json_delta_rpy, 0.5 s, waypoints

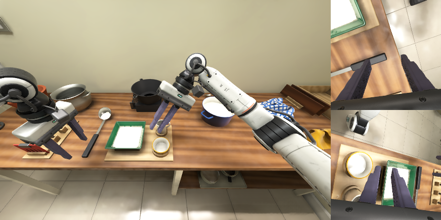R 425 35 155, -34 51 -79, 0 84 55, 24. L 369 337 111, 1 5 -100, -98 20 0, 65. Base. Head 0 42. Camera 154 0 489, 74 0 -67, 0 -100 0

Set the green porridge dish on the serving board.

{"done": true}
